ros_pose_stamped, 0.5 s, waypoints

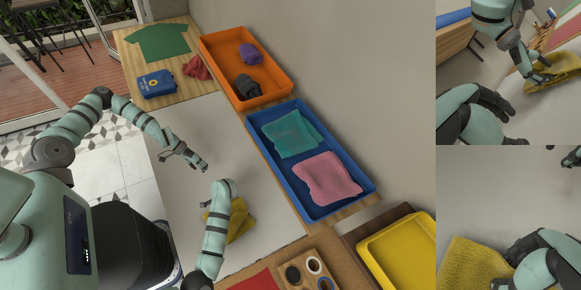R 499 -21 820, -14 -53 -84, 22 81 -55, 19, tips 13 24 105, 18 56 105, 4 55 105. L 480 166 867, 18 -30 -94, -67 66 -34, 34, tips 13 -16 105, 18 -63 105, 4 -63 106. Base. Camera 405 -198 1696, 21 46 -86, 92 -39 1
right_pose: {position: {x: 0.4990, y: -0.0211, z: 0.8201}, orientation: {x: -0.127, y: -0.950, z: 0.284, w: 0.038}}
right_gripper: {position: 0.0190}
right_thumb: {thumb_x: 0.0129, thumb_y: 0.0237, thumb_z: 0.1045}
right_index: {index_x: 0.0180, index_y: 0.0560, index_z: 0.1055}
right_middle: {middle_x: 0.0035, middle_y: 0.0546, middle_z: 0.1054}
left_pose: {position: {x: 0.4798, y: 0.1656, z: 0.8667}, orientation: {x: -0.371, y: 0.912, z: -0.175, w: 0.026}}
left_gripper: {position: 0.0339}
left_thumb: {thumb_x: 0.0127, thumb_y: -0.0163, thumb_z: 0.1045}
left_index: {index_x: 0.0182, index_y: -0.0626, index_z: 0.1053}
left_middle: {middle_x: 0.0036, middle_y: -0.0629, middle_z: 0.1057}
base: {forward: 0.0000, left: 0.0000, turn_left: 0.000}

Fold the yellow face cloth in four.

right_pose: {position: {x: 0.4998, y: -0.0193, z: 0.8181}, orientation: {x: -0.127, y: -0.950, z: 0.284, w: 0.038}}
right_gripper: {position: 0.0000}
right_thumb: {thumb_x: 0.0140, thumb_y: 0.0383, thumb_z: 0.1015}
right_index: {index_x: 0.0170, index_y: 0.0444, index_z: 0.1035}
right_middle: {middle_x: 0.0035, middle_y: 0.0464, middle_z: 0.1044}
left_pose: {position: {x: 0.4794, y: 0.1650, z: 0.8663}, orientation: {x: -0.371, y: 0.911, z: -0.177, w: 0.024}}
left_thumb: {thumb_x: 0.0127, thumb_y: -0.0169, thumb_z: 0.1045}
left_index: {index_x: 0.0181, index_y: -0.0618, index_z: 0.1053}
left_middle: {middle_x: 0.0036, middle_y: -0.0630, middle_z: 0.1056}
base: {forward: 0.0000, left: 0.0003, turn_left: 0.000}
